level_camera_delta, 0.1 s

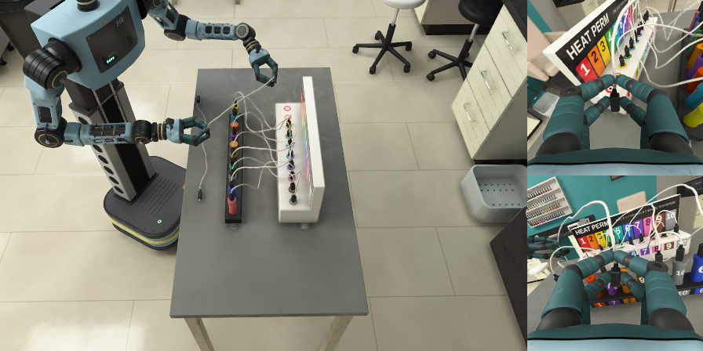R -208 1116 987, 100 4 6, 5 27 -96, 0, tips 19 -7 129, 19 5 128, -19 13 132, -19 -12 131. L 28 1116 1252, 46 40 -79, -89 22 -41, 0, tips 18 8 130, 19 -8 129, -19 -13 132, -19 12 131. Base. Camera 1306, 0 82 58, 100 0 0

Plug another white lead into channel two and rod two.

R533513505487504499500t500512494i500483490m500472485r500527485 L531526452478497499499t500489495i500516492m500524488r500478489 B500500500
